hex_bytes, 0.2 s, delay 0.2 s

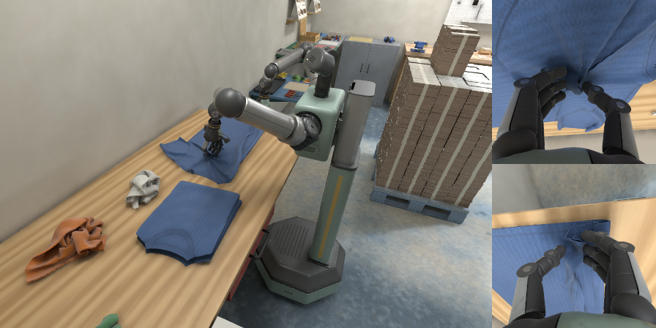R 112 740 1602, -8 100 4, 91 8 -41, 25, tips 0 -22 145, 23 21 146, 0 21 146, -23 21 146. L -153 732 1198, -17 98 10, -61 -3 -79, 24, tips 0 22 145, 23 -20 146, 0 -20 147, -23 -20 147. Base. Camera 1635, 2 55 83, 100 -3 0

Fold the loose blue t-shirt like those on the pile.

8007DA805800800800B478007E580180082480180080F8008008188017FB80E7FB800800800B828008178008007E68018007E68018007E6800800800800
